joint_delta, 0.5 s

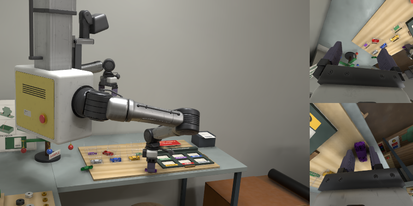R joints 79 40 -113 106 73 -64 -55, 457 -188 792, 0 0 -100, -80 -60 1, 40. L joints 86 43 -72 87 87 -105 44, 585 272 1085, 0 0 -100, 0 -100 0, 94. Torso joints 327. Base. Camera -846 -1172 1493, 78 59 -22, 61 -79 7

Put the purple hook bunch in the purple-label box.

R500500500500500500500481 B500500500
